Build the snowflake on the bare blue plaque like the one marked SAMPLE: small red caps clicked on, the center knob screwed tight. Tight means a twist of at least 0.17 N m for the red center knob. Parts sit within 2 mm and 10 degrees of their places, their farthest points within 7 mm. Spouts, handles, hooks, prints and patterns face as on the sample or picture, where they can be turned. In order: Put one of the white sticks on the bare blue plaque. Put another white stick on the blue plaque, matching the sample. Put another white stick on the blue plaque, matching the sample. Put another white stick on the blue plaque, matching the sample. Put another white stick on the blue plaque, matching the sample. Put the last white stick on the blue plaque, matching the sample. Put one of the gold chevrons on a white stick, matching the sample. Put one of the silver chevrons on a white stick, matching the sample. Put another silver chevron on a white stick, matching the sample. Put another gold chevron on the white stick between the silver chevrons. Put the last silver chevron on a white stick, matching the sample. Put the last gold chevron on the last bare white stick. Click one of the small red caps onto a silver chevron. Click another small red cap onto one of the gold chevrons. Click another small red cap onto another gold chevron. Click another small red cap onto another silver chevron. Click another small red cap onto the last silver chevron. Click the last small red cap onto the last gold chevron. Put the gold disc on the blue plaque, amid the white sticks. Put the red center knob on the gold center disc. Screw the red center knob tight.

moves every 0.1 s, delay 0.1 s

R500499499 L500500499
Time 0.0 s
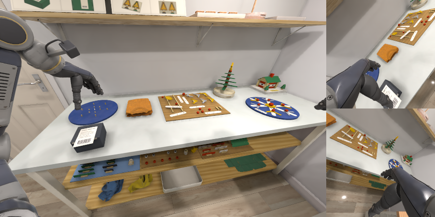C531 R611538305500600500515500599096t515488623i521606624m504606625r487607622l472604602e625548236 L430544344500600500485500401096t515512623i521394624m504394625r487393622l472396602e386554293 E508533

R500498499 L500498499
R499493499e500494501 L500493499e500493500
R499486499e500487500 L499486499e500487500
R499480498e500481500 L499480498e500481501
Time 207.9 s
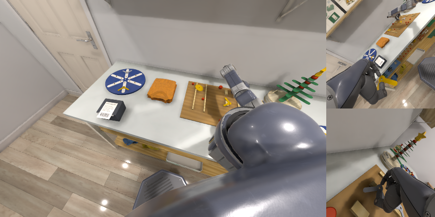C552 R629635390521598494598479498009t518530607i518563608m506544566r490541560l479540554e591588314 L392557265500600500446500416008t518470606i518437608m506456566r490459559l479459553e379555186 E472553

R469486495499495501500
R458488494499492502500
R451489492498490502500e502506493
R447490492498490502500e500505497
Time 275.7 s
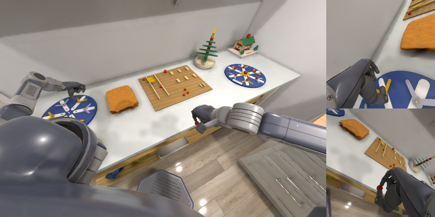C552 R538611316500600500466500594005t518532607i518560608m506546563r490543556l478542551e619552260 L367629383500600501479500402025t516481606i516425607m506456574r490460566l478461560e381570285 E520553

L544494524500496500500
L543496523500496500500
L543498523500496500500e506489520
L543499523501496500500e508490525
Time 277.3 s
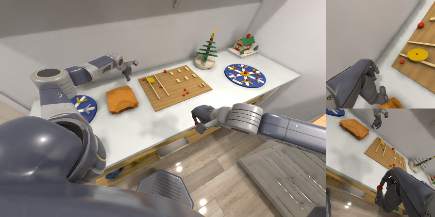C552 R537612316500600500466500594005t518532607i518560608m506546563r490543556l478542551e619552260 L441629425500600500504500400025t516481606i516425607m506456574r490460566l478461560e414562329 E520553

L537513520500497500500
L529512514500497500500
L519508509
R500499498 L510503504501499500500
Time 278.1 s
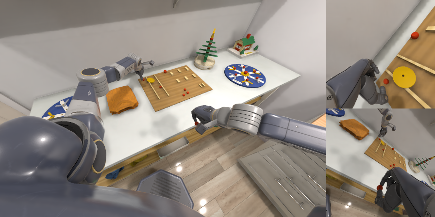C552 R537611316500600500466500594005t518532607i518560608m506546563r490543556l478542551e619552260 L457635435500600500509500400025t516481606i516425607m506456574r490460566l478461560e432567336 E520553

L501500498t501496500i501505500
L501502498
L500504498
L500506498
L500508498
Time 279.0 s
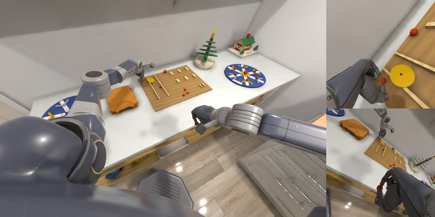C552 R537612316500600500466500594005t518532607i518560608m506546563r490543556l478542551e619552260 L458641434500600500509500400020t517479606i517431607m506456574r490460566l479461559e434570336 E520553

L500503498t500497500i500503499m500500498r500500498l500499498
Lt500499500i500500499m501500500r499500500l500499500
Lt500498500i500498500l500500501
hold
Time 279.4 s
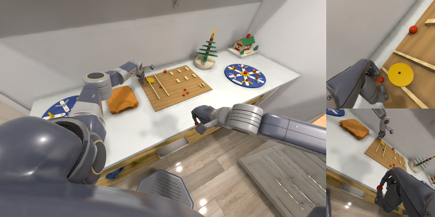C552 R537612316500600500466500594005t518532607i518560608m506546563r490543556l478542551e619552260 L458642434500600500509500400018t517477606i517432607m506456573r490460565l479460559e434571336 E520553

hold
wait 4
Lt500495500i500504500
hold
Li500504500
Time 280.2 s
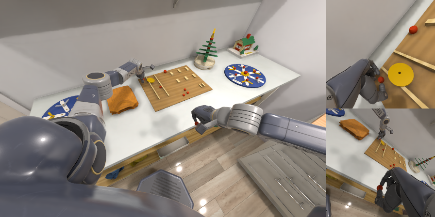C552 R537612316500600500466500594005t518532607i518560608m506546563r490543556l478542551e619552260 L458642434500600500509500400012t517472606i517433607m507456574r490460566l479461560e434571336 E520553

Li500504500
Li500504500
Lt501498500i501504500
Lt501497500i501504500
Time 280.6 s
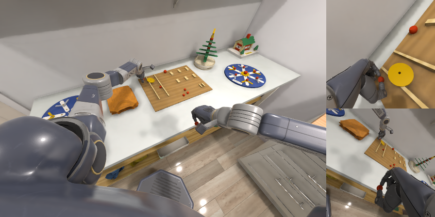C552 R537612316500600500466500594005t518532607i518560608m506546563r490543556l478542551e619552260 L458642434500600500509500400008t517470606i518438607m507456574r490460566l479461560e434571336 E520553

Lt500497500i500504500
Lt500497500i500504500
Lt500501500i500501500
L500499498t500498498i500503498m500500499r500500499l500500499
Lt501496497i501505497m500500497r500500497l501500497
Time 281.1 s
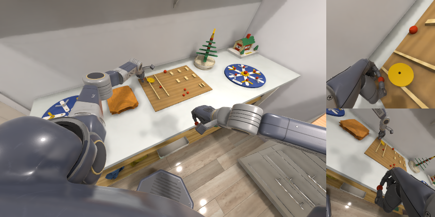C552 R537612316500600500466500594005t518532607i518560608m506546563r490543556l478542551e619552260 L458642434500600500509500400005t518469607i518440608m507456574r490460566l479461560e434571336 E520553

hold
Lt500495498i501506498m500500497r500500497l501499497
Li501506497m500500497r500500497
Lm500500497l500500498
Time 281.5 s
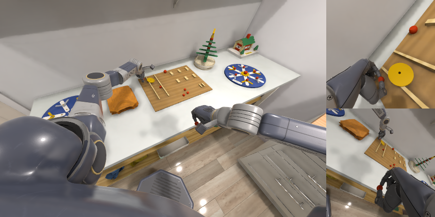C552 R537612316500600500466500594005t518532607i518560608m506546563r490543556l478542551e619552260 L458642434500600500509500400005t518468606i518440608m507456570r490460562l479460556e434571336 E520553

Lm500500497r500500497l500500498
L500498498
L500496498m500500497r500499497l500499498
L500493498
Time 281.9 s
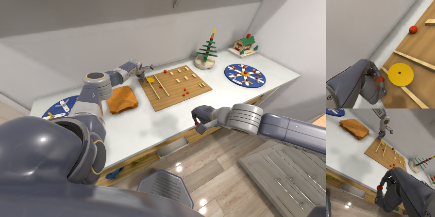C552 R537612316500600500466500594005t518532607i518560608m506546563r490543556l478542551e619552260 L458642434500600500509500400005t518468607i518440608m507456567r490460559l479460554e434571336 E520553

L500489498m500500497r500499498l500499498e499492502
Rt499504497i501494497 L497485497
L493483494
L484481490500499500500m500499499r500499499l500499499
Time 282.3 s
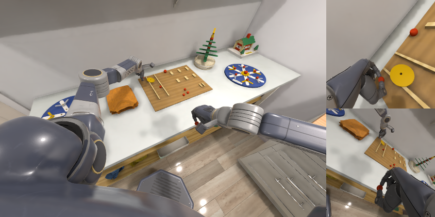C552 R537611316500600500466500594005t517532607i518560608m506546563r490543556l478542551e619552259 L457637434500600500509500400005t518468607i518440608m507456563r490459557l478459552e429566335 E520553

L473481485500498500500
L464481480500497500500
L457484475500496500500r500498499e460484480
L454488473500496500500e462485478
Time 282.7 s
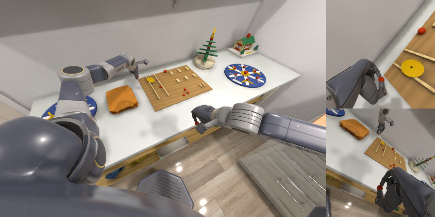C552 R537611316500600500466500594005t517532607i518560608m506546563r490543556l478542551e619552259 L444629427500600500512500401005t518468607i518440608m507455563r490458556l478458551e413559328 E520553

L452492473499496500500
L452495474499496500500
L452498473500496500500
L452499473500497500500e474496471
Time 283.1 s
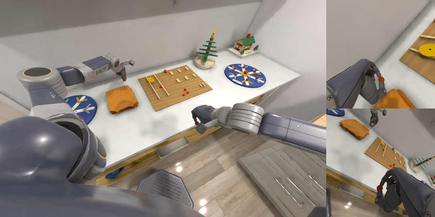C552 R537611316500600500466500594005t517532607i518560608m506546563r490543556l478542551e619552260 L423626416500600500519500402005t518468607i518440608m507455563r490457555l478458551e398557316 E520553

L452499473500497500500
L452499473500496500500
L452499473500496500500
L451499473499496500500e482501471
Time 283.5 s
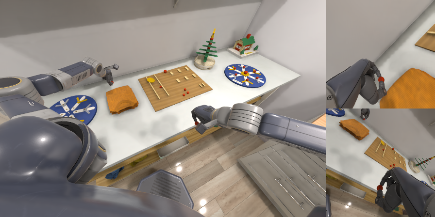C552 R537611316500600500466500594005t517532607i518560608m506546563r490543556l478542551e619552260 L402627405500600500524501403005t518468607i518440608m507455563r490457555l478458551e388556303 E520553

L452499473499496500500e485500472
L452499473500496500500e487501473
L452499473500496500500e489503473
L451499473500496500500e491504475
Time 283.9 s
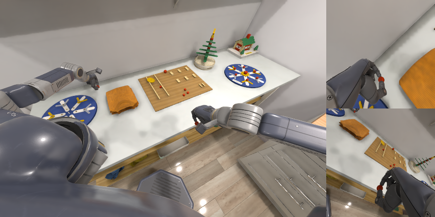C552 R538611316500600500466500594005t517532607i518560608m506546563r490543556l478542551e619552260 L380627394500600500530500405005t518468607i518440608m507455563r490457555l478458551e382557291 E520553

L452499473500496500500
L452499473500496500500
L452501473500496500500
L452505473500496501500e498510484
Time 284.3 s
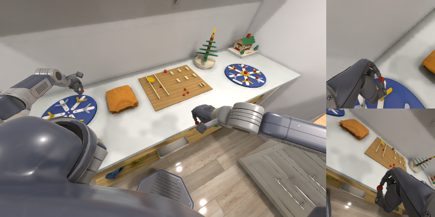C552 R538611316500600500466500594005t517532607i518560608m506546563r490543556l478542551e619552260 L359626383500600500535500406005t518468607i518440608m507455563r490457555l478458551e379560281 E520553

L453510473500496501500e499512489
L457513476500497500500e501515493
L463515478500497500500e501516498
L471511483
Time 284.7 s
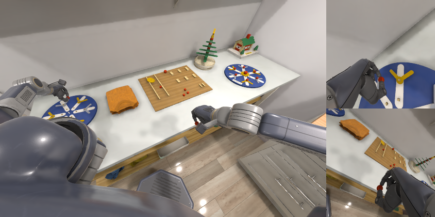C552 R538611316500600500466500594005t517532607i518560608m506546563r490543556l478542551e619552260 L339632372500600500540500408005t518468607i518440608m507455563r490457555l478458551e379566278 E520553

L481508488500498501500
L491504493
L497500497
hold
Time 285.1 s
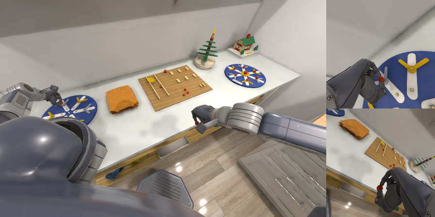C552 R538611316500600500466500594005t517532607i518560608m506546563r490543556l478542551e619552260 L332635368499600500542500409005t518468607i518440608m507455563r490457555l478458551e380569278 E520553

hold
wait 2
L501498500
hold
hold
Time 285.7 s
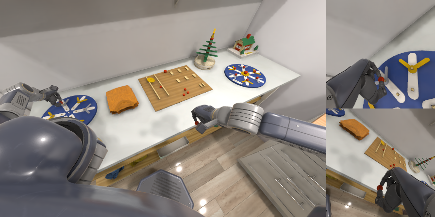C552 R538611316500600500466500594005t517532607i518560608m506546563r490543556l478542551e619552260 L332635368499600500542500409005t518468607i518440608m507455563r490457555l478458551e380569278 E520553

hold
L501500499
hold
L501502500500500499500
L501503500
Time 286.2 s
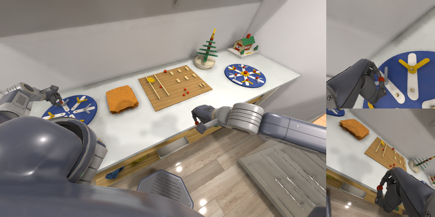C552 R538611316500600500466500594005t517532607i518560608m506546563r490543556l478542551e619552260 L332636369500600500542500409005t518468607i518440608m507455563r490457555l478458551e380569278 E520553

L501504499
L501504499
L501504499
L501504499
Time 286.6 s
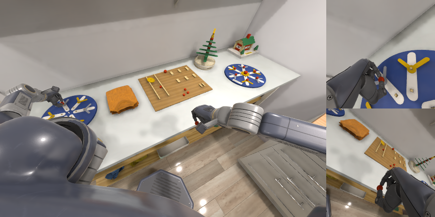C552 R538611316500600500466500594005t517532607i518560608m506546563r490543556l478542551e619552260 L332638369500600500542500409005t518468607i518440608m507455563r490457555l478458551e380571279 E520553

L500504499
L500504499
hold
hold
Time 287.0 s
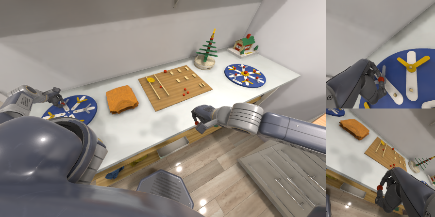C552 R538611316500600500466500594005t517532607i518560608m506546563r490543556l478542551e619552260 L332639369500600500542500409005t518468607i518440608m507455563r490457555l478458551e380572279 E520553

L501499499
hold
Lt499493496i501508496m500500501r499500501
Lt500488494i503513493r499501501l501501501
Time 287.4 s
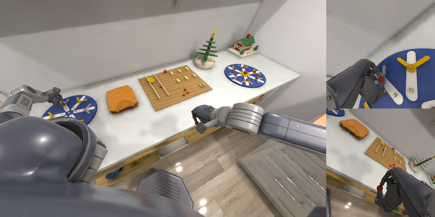C552 R538611316500600500466500594005t517532607i518560608m506546563r490543556l478542551e619552260 L332639369500600500542500409005t517468607i518440608m507455563r490457556l478458551e380572279 E520553

L501500499t501484491i504517490
L500503499t502483491
L501506499r500499499
L501508499m500500499l500499499
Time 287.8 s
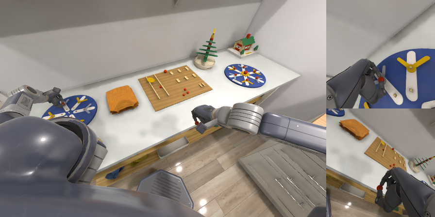C552 R538611317500600500466500594005t517532607i518560608m506546563r490543556l478542551e619552260 L331640369500600500542500409005t517468607i518440608m507455563r490457556l478459552e380572280 E520553

L500510499
hold
L500509499
L500505499
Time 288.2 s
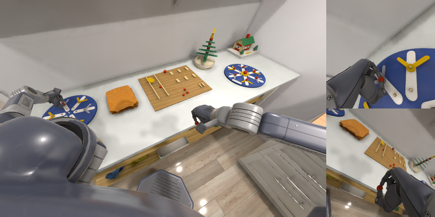C552 R537611317500600500466500594005t517532607i518560608m506546563r490543556l478542551e618552261 L331640369500600501543501409005t517468606i518440608m507455563r490457556l478458551e380573281 E520553

L501501499
L500499499
L500497499
L501496499
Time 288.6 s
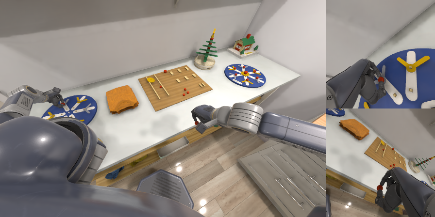C552 R538611316500600500466500594005t517532607i518560608m506546563r490543556l478542551e619552260 L332639369500600500542500409005t517468607i518440608m507455563r490457556l478458551e381572279 E520553

hold
hold
L500497498
hold
hold
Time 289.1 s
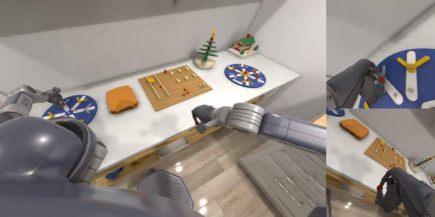C552 R538611316500600500466500594005t517532607i518560608m506546563r490543556l478542551e619552260 L332639369500600500542500409005t517468607i518441609m507455563r490457556l478458551e381572279 E520553

L501498499t502486492i503513492
L501500499t500495498i501505498
Lt500501500i500499500
Lt499503500i498497500
L501498498t500504500i499496500
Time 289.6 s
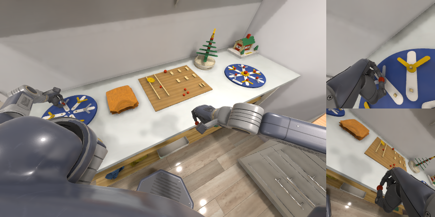C552 R538611316500600500466500594005t517532607i518560608m506546563r490543556l478542551e619552260 L332639369500600500542500409006t517469607i519440609m507455563r490457556l478458551e381572279 E520553

L500496498t500505500i499495500
L500491498t500506500i499492499m500501505r500502504l501502503e499493498
L502487499t500504499m500501506r500501503l501503505e498490498
L506484500m500500506r500502507l500501503e498490496
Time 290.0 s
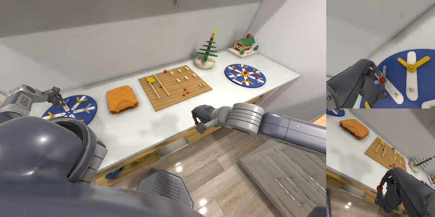C552 R538611316500600500466500594005t517532607i518560608m506546563r490543556l478542551e619552260 L332637369500600500542500409016t517475607i517433608m507456565r490458558l478459552e380569278 E520553

Rt501503498 L513484502m500500506r500501504l500501505e497488496
L524484506m499500505r500500504
L536486509r500500502l501501504
L546487511500501500500m500500502r500500502l501500502
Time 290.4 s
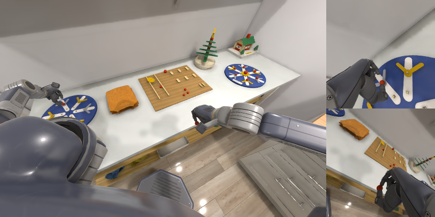C552 R538611316500600500466500594005t518532607i518560608m506546563r490543556l478542551e619552260 L339630371500600500542500409018t517476606i517430608m506456573r490459563l478461558e379563275 E520553

L551489513e499480502
L553492513r500500501e500480506
L554495514r500501501e502482510
L554497514e503486515
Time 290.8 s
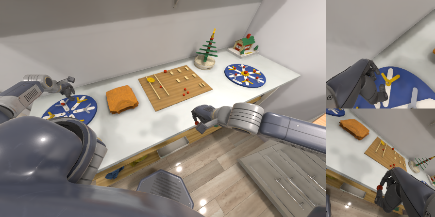C552 R538611316500600500466500594005t518532607i518560608m506546563r490543556l478542551e619552260 L361627377500600500542500409018t517476606i517430608m506456574r490459565l479461560e379555277 E520553

L553498514500501499500e504490518
L553498514
L554500513
L554499513501500500500
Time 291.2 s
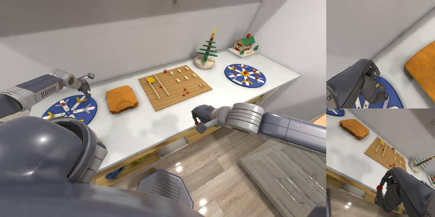C552 R538611316500600500466500594005t518532607i518560608m506546563r490543556l478542551e619552260 L384627383500600500541500409018t517476606i517430608m506456574r490460566l479461560e381552286 E520553

L553499514e510499529
L553499514500501500500e512497530
L553499513e515499533
L554499513e516502532
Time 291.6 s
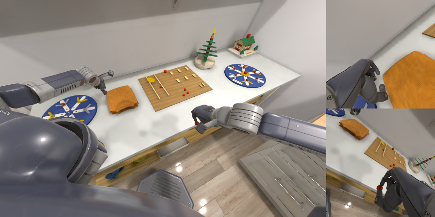C552 R538611316500600500466500594005t518532607i518560608m506546563r490543556l478542551e619552260 L407626389500600500540500408018t517476606i517430608m506456574r490460566l479461560e386551298 E520553

L554498514e520503535
L553499513e523504535
L553499513500501500500e526506535
L553499514e529505534
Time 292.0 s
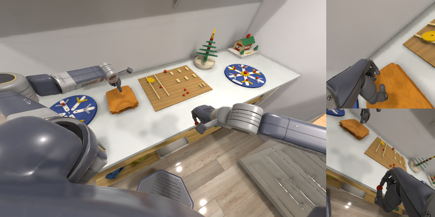C552 R537611316500600500466500594005t518532607i518560608m506546563r490543556l478542551e619552260 L431627395500600500540500408018t517476606i517430608m506456574r490460566l479461560e395553313 E520553

L554499513e532504533
L553499513e534506531
L553499513e537505529
L553502513e541507528
